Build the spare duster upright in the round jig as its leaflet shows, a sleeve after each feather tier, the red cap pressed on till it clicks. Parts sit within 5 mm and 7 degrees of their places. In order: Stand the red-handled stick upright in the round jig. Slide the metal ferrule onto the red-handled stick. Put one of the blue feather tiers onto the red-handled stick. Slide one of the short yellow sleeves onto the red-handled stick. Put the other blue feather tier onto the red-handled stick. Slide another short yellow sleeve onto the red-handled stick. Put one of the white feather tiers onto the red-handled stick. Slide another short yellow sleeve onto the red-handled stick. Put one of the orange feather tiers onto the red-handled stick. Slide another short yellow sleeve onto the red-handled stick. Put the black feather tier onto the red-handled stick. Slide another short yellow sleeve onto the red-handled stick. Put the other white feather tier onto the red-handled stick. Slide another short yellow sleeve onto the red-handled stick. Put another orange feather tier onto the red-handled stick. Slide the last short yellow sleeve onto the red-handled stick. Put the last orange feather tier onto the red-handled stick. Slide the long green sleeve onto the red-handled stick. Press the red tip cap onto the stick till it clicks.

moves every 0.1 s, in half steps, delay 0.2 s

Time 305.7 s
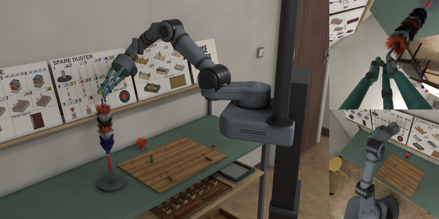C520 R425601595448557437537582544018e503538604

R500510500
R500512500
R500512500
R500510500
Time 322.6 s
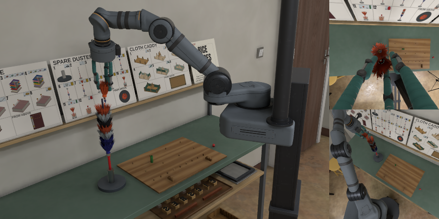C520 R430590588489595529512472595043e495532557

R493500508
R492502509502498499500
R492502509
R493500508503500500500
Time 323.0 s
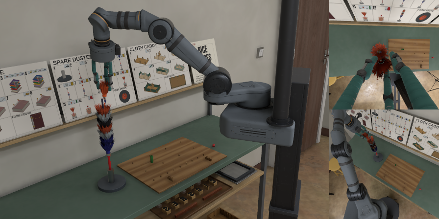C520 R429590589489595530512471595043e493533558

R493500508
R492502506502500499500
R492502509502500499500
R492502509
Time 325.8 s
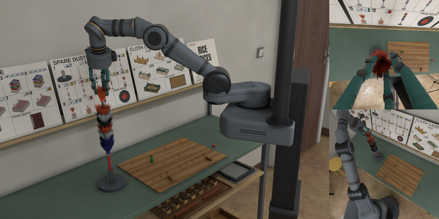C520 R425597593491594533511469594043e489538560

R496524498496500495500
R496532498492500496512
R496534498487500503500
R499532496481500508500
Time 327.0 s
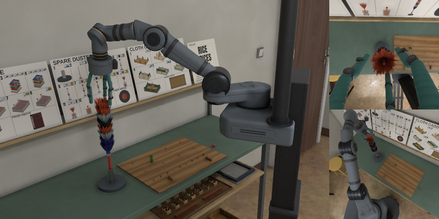C520 R424607592489598519512482598082e489539564

hold
R500490500
R501478502
R501464507
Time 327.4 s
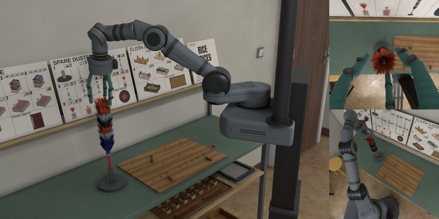C520 R424607592489598519512482598082e489539564

R501458517
R503464543
R508476568
R513490584
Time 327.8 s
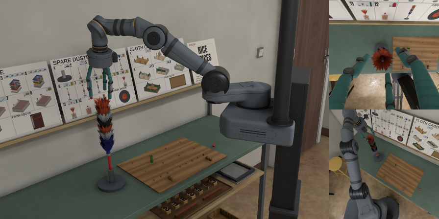C520 R424598596489597519511482598082e488539569

R518504585498500501460
R528526572496502501460
R539548553494504502460
R548566538494504502460
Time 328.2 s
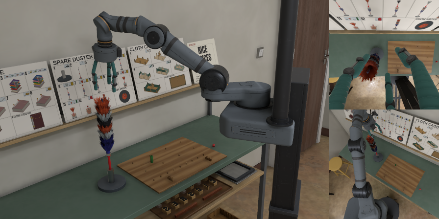C520 R429600614489598517512484598077e490539580

R555578531494504502463
R556582529494506502500
R556582529493506501500e526506510
R559584530491506502500e524514517
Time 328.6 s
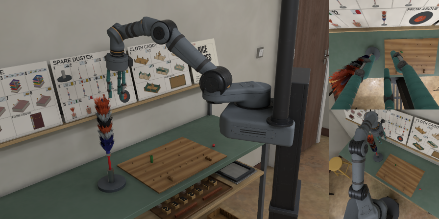C520 R439616621488598513515489598042e498536581

R556582529491504502500
R558584528493506501500
R556584529493506501500
R556582529494506502500
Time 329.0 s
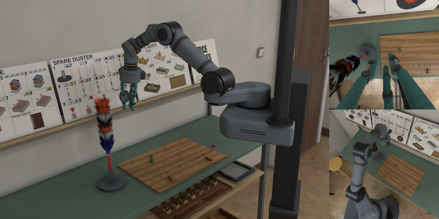C520 R452634628487599507520496598032e502539586

R556582529492504503500
R558584528491504502500
R556584529493506501500
R549584527494506502500
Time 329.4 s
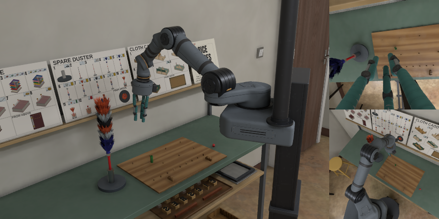C520 R464653634486599501523502597032e506546596

R541586523494504502500
R529590518496504501500
R520590512
R508580507498502501500
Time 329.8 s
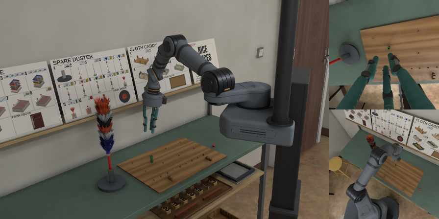C520 R473672639485599497527507596032e507557606

R500566503
R498548501
R497528500
R497512500
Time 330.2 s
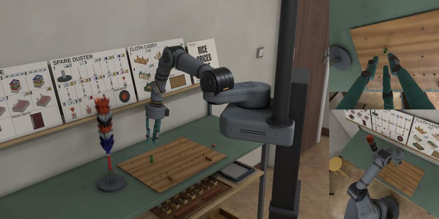C520 R474687640485599496527508596032e506569611

hold
hold
hold
R499512498
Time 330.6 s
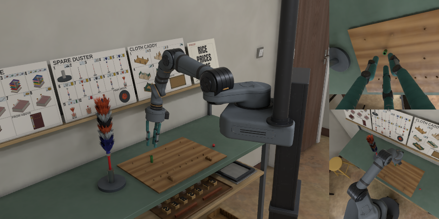C520 R474688640485599496527508596032e506570611

R496530498
R493552498
R493568498
R493566498
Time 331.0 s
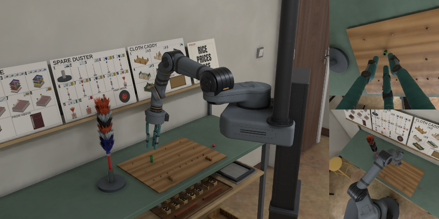C520 R473694640485599496527508596032e504575612

R494554499
R496536501
R497520500
R499508498e502514493
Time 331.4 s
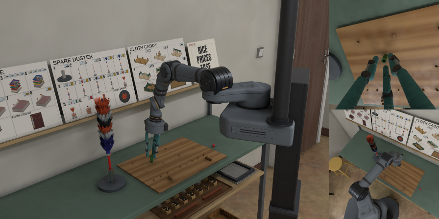C520 R472706640485599496527508596032e503586614

hold
hold
R500500500500500500481
R501500502
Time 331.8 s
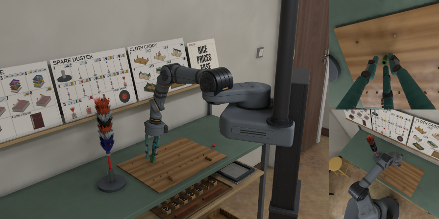C520 R472707639485599496527508596032e503587613

hold
hold
hold
hold
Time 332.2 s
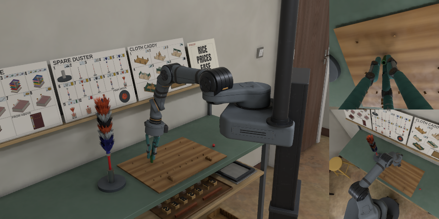C520 R472707640485599496527508596015e503587613

hold
R500500500500500500497
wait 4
R500494500
R503482500
R507462502
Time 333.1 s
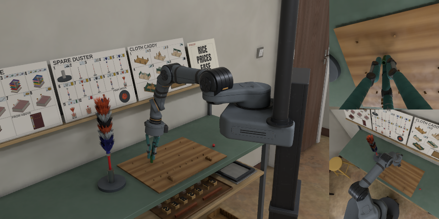C520 R472707640485599496527508596015e503587613

R507440502
R506420498
R503410495
R497404490
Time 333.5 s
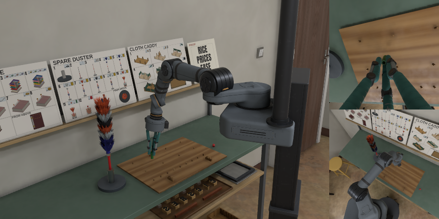C520 R473697640484599497527508596015e505576611

R489404486
R480402478499502498500
R473404473
R471406469
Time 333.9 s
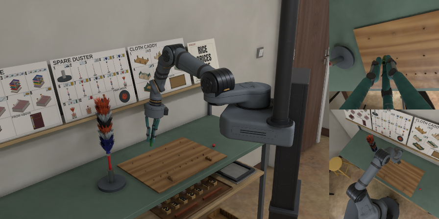C520 R472676637484599497528507596015e506558605

R471404469500500500500
R469404471
R471406472499502498500
R471406472499502498500
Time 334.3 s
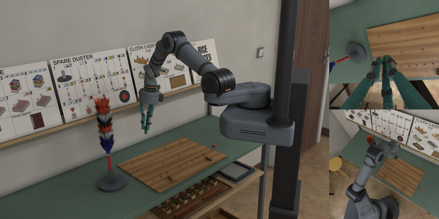C520 R466655631484599498528507596015e507544595

R469404471
R469404471
R471404472500502500500
R471406472
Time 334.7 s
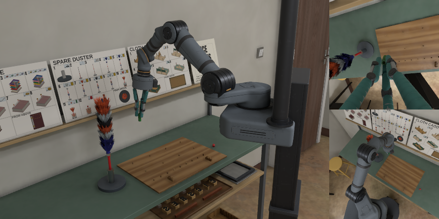C520 R460635625484599498529506595015e508534587

R469406471
R469404471
R469406471
R468410472500502500500
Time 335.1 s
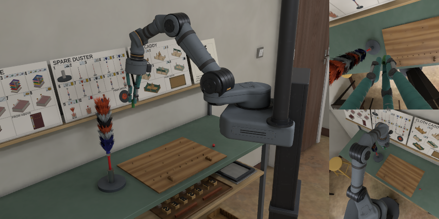C520 R454614619484599499530506595015e509528581

R465420469
R460434463
R457452458
R453470453
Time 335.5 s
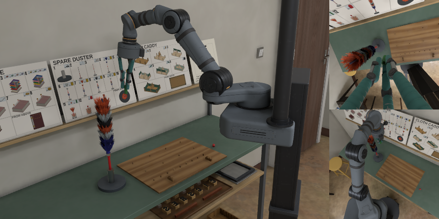C520 R447595612484599500531506595015e507526579

R448484450
R445496446
R446502448
R455504456
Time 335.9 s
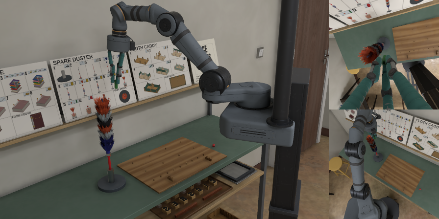C520 R437589601484599499531506595015e499530577

R464502464
R476500476
R484500487
hold
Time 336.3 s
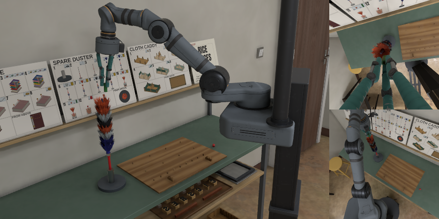C520 R428590592484599499531506595015e492536575

hold
hold
R500500500
hold
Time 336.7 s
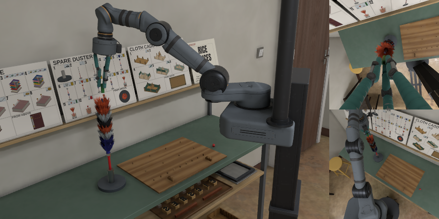C520 R427590591484599499531506595015e492536576

R497504500
R496508501
R496510501502502499500
R496510501
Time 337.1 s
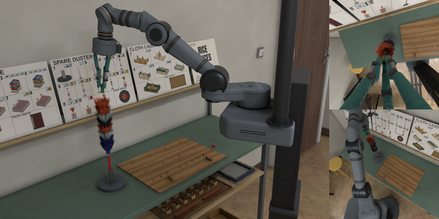C520 R426591591484599499531506595015e491537575

R496510501
R497510502502500499500
R497510502
R496510501
